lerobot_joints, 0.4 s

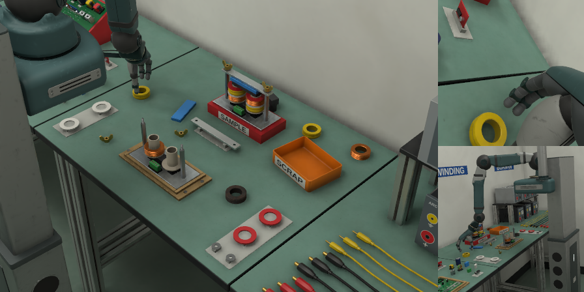R joints -37 80 94 -31 0, 474 326 49, 0 0 -100, 80 60 0, 59, tips 16 10 125, 24 84 125, 6 84 125. Torso joints 903. Base. Camera -419 -1095 1136, 50 60 -62, 76 -65 -1
{"j1.pos": -36.5, "j2.pos": 80.3, "j3.pos": 94.0, "j4.pos": -31.1, "j5.pos": 0.0, "grip.pos": 62, "thumb_x.pos": 15.6, "thumb_y.pos": 9.6, "thumb_z.pos": 124.7, "index_x.pos": 24.2, "index_y.pos": 83.8, "index_z.pos": 125.4, "middle_x.pos": 6.3, "middle_y.pos": 83.8, "middle_z.pos": 125.3, "t1.pos": 902.9, "forward.pos": 0.0, "left.pos": 0.0, "turn_left.pos": 0.0}

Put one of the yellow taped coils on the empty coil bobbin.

{"j1.pos": -36.8, "j2.pos": 81.0, "j3.pos": 92.8, "j4.pos": -30.9, "j5.pos": 0.2, "grip.pos": 62, "thumb_x.pos": 15.6, "thumb_y.pos": 9.5, "thumb_z.pos": 124.7, "index_x.pos": 24.2, "index_y.pos": 84.3, "index_z.pos": 125.4, "middle_x.pos": 6.3, "middle_y.pos": 84.7, "middle_z.pos": 125.3, "t1.pos": 902.9, "forward.pos": -0.1, "left.pos": 0.0, "turn_left.pos": 0.0}
